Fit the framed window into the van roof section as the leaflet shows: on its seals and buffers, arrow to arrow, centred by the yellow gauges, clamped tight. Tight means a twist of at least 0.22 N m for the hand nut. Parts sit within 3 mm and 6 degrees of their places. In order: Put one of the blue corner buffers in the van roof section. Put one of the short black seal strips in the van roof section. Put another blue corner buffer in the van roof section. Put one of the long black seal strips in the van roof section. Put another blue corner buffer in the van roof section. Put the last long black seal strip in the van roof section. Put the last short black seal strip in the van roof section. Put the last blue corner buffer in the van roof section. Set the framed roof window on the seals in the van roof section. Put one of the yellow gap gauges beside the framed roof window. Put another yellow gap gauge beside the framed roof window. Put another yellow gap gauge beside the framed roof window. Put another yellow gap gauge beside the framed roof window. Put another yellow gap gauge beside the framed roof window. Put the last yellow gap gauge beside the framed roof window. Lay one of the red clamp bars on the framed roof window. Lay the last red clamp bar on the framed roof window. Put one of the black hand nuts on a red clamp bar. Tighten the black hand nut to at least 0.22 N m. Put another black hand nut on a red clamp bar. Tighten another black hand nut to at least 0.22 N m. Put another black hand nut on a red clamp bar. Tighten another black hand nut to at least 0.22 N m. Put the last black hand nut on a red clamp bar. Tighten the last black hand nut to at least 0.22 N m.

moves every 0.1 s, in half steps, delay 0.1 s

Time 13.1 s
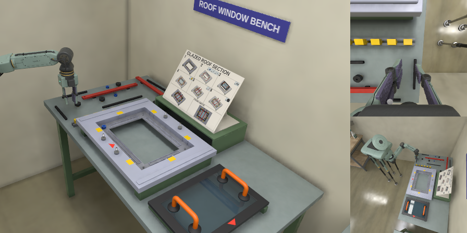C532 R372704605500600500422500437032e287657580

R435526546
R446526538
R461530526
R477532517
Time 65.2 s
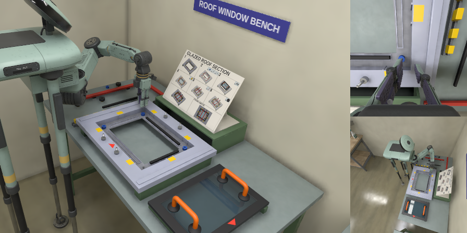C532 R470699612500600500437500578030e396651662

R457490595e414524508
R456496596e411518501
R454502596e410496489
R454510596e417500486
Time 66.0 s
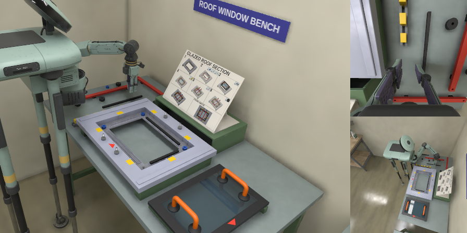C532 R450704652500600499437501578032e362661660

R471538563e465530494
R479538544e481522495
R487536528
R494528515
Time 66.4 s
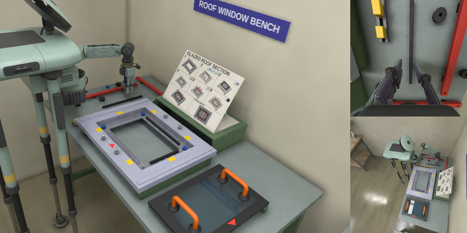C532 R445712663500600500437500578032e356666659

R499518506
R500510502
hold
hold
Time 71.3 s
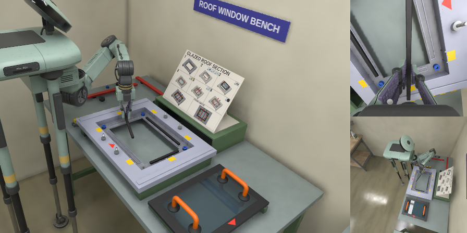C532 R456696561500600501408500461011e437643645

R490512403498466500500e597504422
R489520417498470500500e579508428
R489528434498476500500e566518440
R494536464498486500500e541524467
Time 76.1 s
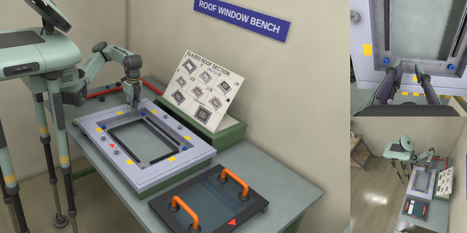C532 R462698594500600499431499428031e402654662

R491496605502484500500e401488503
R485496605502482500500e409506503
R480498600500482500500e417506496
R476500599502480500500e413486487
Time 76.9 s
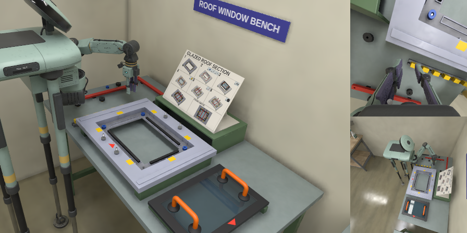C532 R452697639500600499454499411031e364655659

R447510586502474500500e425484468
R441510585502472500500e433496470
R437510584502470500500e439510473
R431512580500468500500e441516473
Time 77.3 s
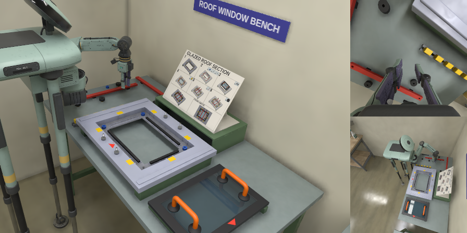C532 R439699658500600499473499404031e349654652

R428512575502468500500e445516472
R426512571502468500500e448510469
R423512566502468500500e450510468
R417512564502466500500e454512468
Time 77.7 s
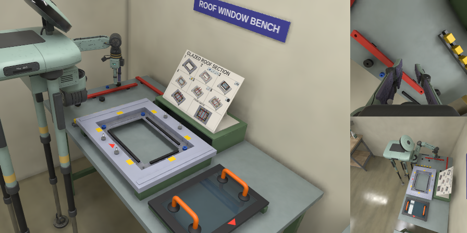C532 R421702675500600500501500400031e337657646

R413514562500466500500e456510467
R415514556500468500500e462508468
R414512551502466500500e463506466
R410512548501466502500
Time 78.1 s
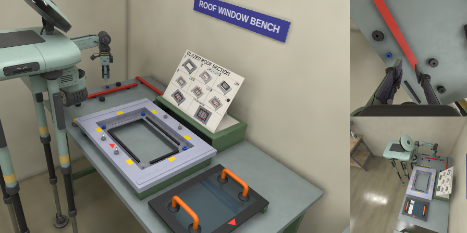C532 R402705688501600500527499404031e328660638

R411512546501466502500
R409512544500466500500
R413512539500468500500e474504471
R425510531502474500500
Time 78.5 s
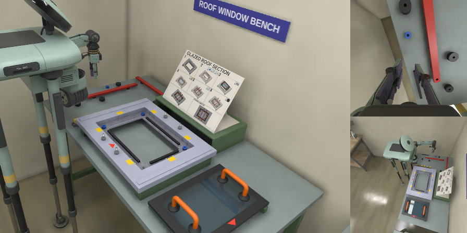C532 R382708697501600499550499413031e322662632

R439508524501478502500
R448508518500482502500
R464504514500488500500
R475502508502490500500
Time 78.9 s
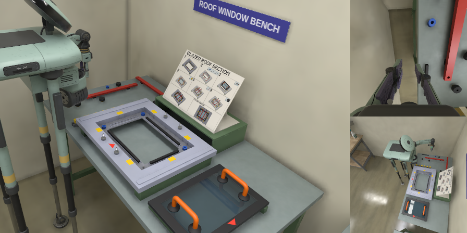C532 R370709702501600499561499421031e319664629

R488502505
hold
R500500500
hold
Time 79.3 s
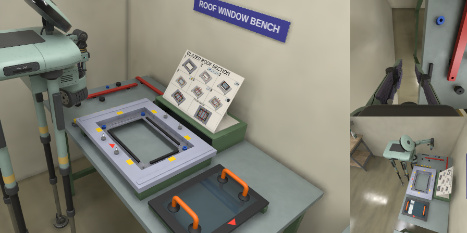C532 R369710702500600500563500422031e319664628

hold
B495496500
B484488499
B472478499
B463471499
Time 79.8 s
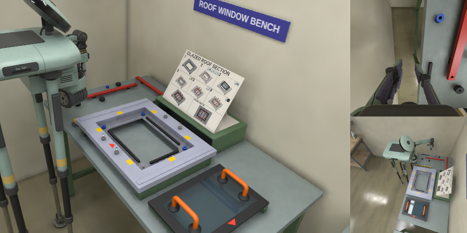C532 R368710697500600500563500422031e317664621

B458467499
B460469498
B466473498
B476481499
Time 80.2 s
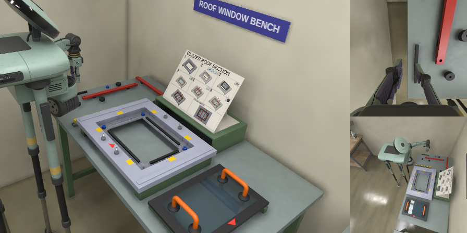C532 R363709673500600501563500422031e313664600

B489492500
hold
hold
hold
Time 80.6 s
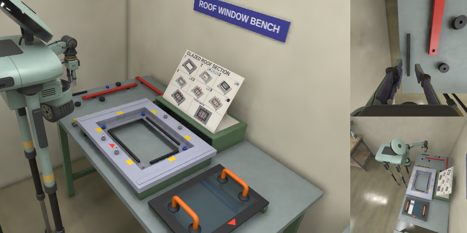C532 R362710670500600500563500422031e312664596

hold
hold
hold
R500512500
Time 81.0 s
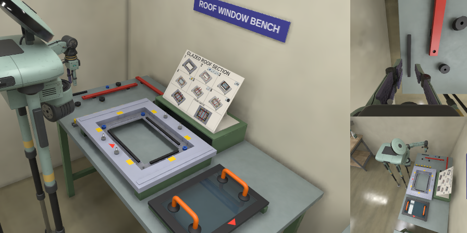C532 R362710670500600500563500422031e312664596

R500522498
R502524499
R502518500
R502510500
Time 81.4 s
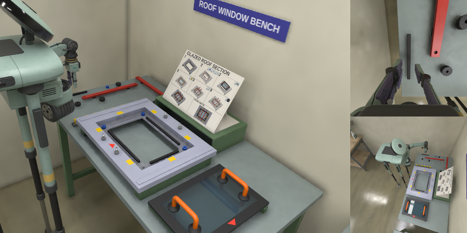C532 R363714670500600500563500422031e311666596

R500504500
hold
hold
hold
R500514500
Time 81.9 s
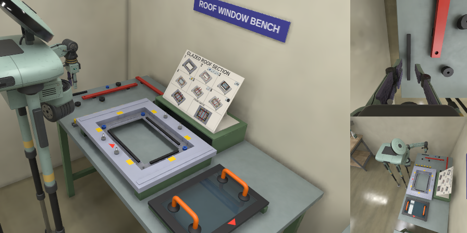C532 R363715670500600500563500422031e311667596

R500530500
R500542500
R502544500e498514500
R500538500
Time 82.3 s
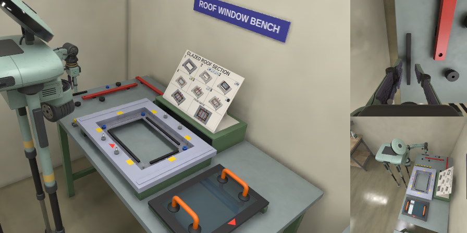C532 R363724670500600500563500422031e311670596

R500530500
R500520500
R500512500
hold
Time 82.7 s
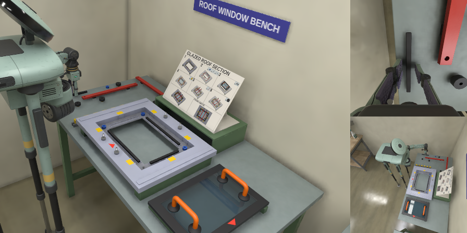C532 R363728670500600500563500422031e310673596

hold
R500498500500500500475
hold
R500500500
hold
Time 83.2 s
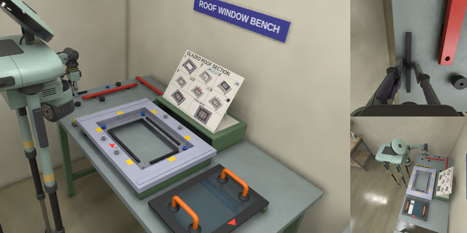C532 R363728670500600500563500422018e310673596

hold
hold
hold
hold
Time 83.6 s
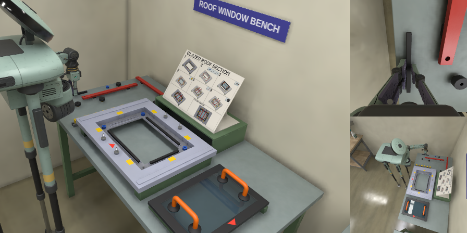C532 R363728670500600500563500422011e310673596

hold
hold
R502488499
R506472493
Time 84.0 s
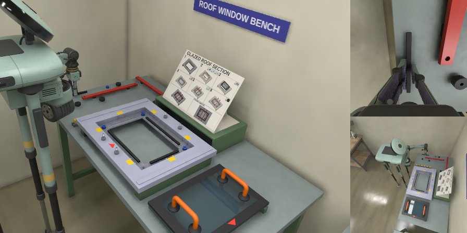C532 R363727670500600500563500422011e310672596

R519458482
R533450467
R551450450e501468496
R562456439e501470496
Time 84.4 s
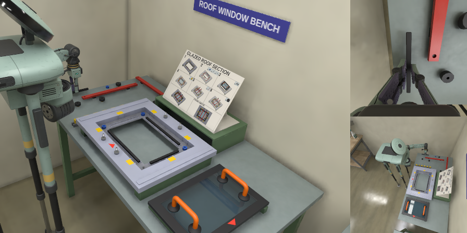C532 R368718664500600501563501422011e310667595

R568462432e506474501
R570468430e509478506
R573470429e514478512
R573472429e517476514
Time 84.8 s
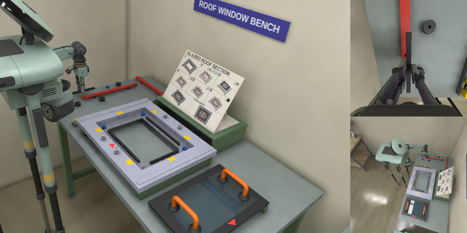C532 R385709648499600501563501422011e312661596

R572474431e519476517
R572474431e525474523
R574476429e531470526
R572478431e535470527
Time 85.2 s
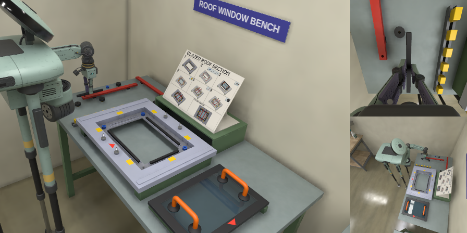C532 R401703632499600501563501422011e318655601

R572478431e540470530
R574478429e548466532
R573480429e552462531
R573480429e558462532
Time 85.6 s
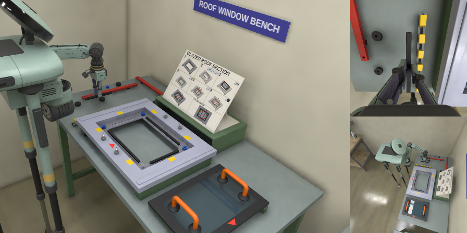C532 R415699619499600501563501422011e328647607

R575484427e569482545
R574492429e578500552
R575498427e587496548
R575504427e598502548
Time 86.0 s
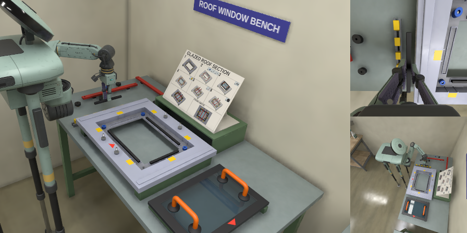C532 R431697603499600501563501422011e345643617

R573508429e600506545
R570512432e605518542
R559520442e592516530
R546530455
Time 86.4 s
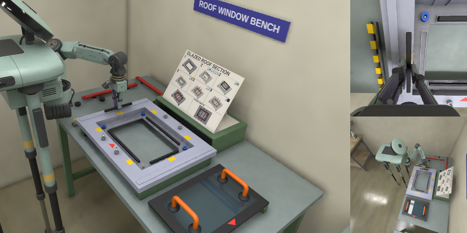C532 R447699588499600500562501422011e368645626

R527536474
R513540489
R505536497
R500522500
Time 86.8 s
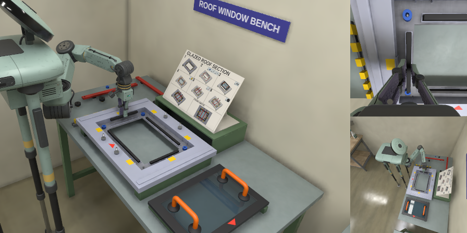C532 R452707583500600500563501422011e374648628

R500510500
hold
hold
hold
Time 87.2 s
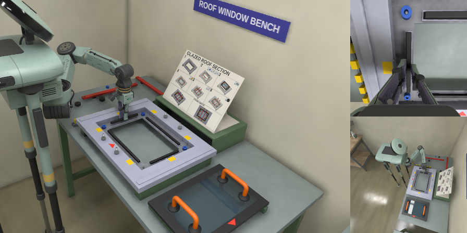C532 R452709583500600500563500422011e374648628

hold
hold
R500500502
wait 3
R500500500502500499500
R498502501506500493500
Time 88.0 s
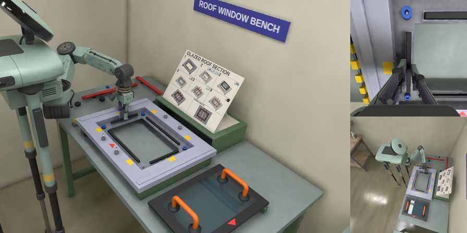C532 R452709584501600502563501422011e374648628

R498506501506500491500
R500510500
R500512500
R500512500497500503500
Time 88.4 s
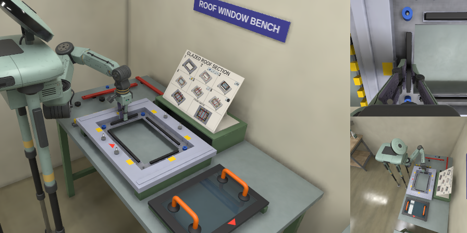C532 R452711584504600503563500422011e372649628

R500510502494500507500
R501510502494500507500
R502510500
R500500500
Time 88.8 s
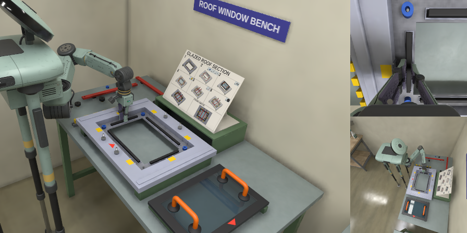C532 R452713584500600500563500422011e374650629

hold
hold
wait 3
R500500500500500500510
hold
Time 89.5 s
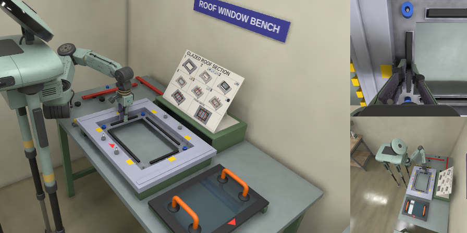C532 R452713584500600500563500422013e374650629

hold
hold
R500498500
R500488500
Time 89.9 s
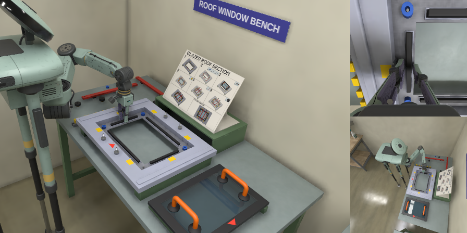C532 R452712584500600500563500422021e374650629

R500474502
R499456506
R495442511
R487450538
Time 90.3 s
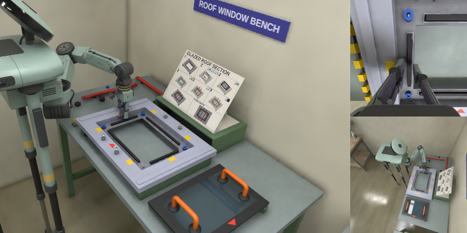C532 R452703585500600500563500422021e372648628

R475466568500500500519e447504491
R469482585e436518493
R465490594e436522491
R464492600
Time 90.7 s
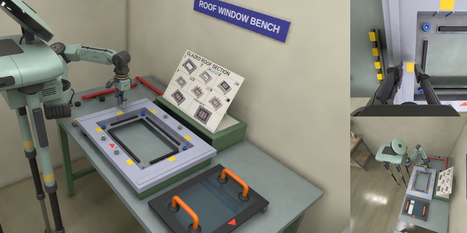C532 R444698605501600499563499422040e359651626

R463492602
R462496600e456516487
R462500600e456486477
R464504598e464482479
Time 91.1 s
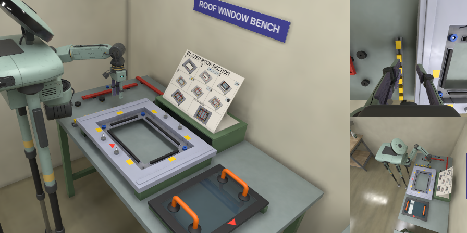C532 R436697627500600499563499422040e348654623

R464506600e474500488
R464510600e482516496
R464514600e488518499
R467514597e492514500
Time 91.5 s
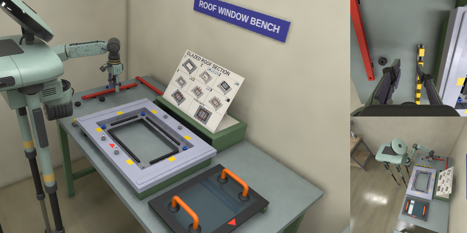C532 R428699648500600499563499422040e343656621

R464514600
R464516598
R465518596
R466518599e516508510
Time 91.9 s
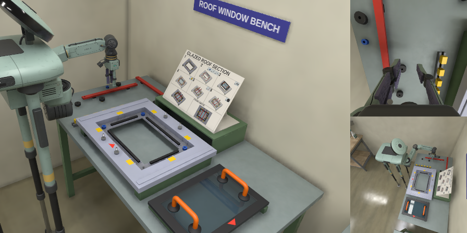C532 R419703670501600499563499422040e344660623

R466518599e522502511
R467518597
R467520595
R468520589
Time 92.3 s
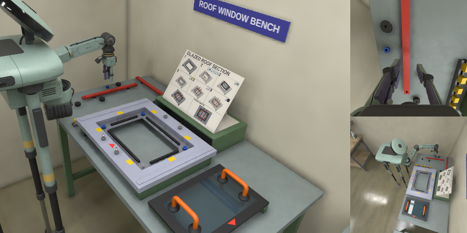C532 R411707691501600499563499422040e350662626

R474522576
R482526559e530506511
R487530544
R494526525
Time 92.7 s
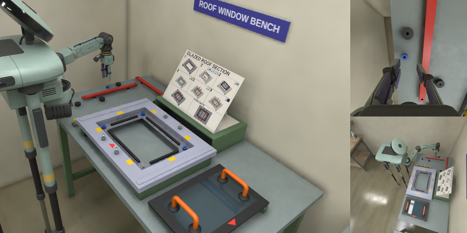C532 R407712702501600499563499422040e356664628

R499520512
R501512504
hold
hold
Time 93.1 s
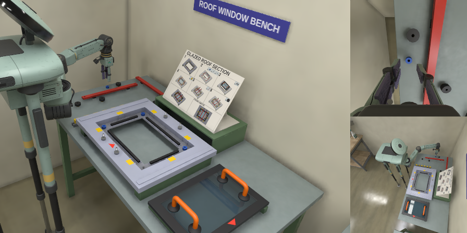C532 R407715703500600500563500422040e357666629

hold
hold
R500516500
R502532500
R502542500
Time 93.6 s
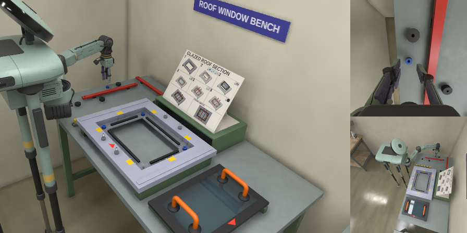C532 R407719703500600500563500422040e357668629

R500544498
R500540498
R500532500
R500520500e498502500
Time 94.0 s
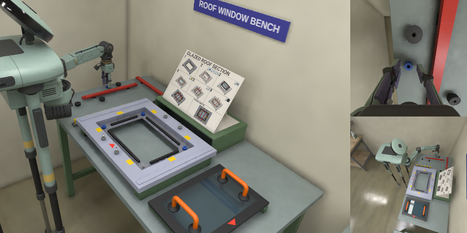C532 R407727703500600500563500422040e356673629

R500510500
R500502500
hold
hold
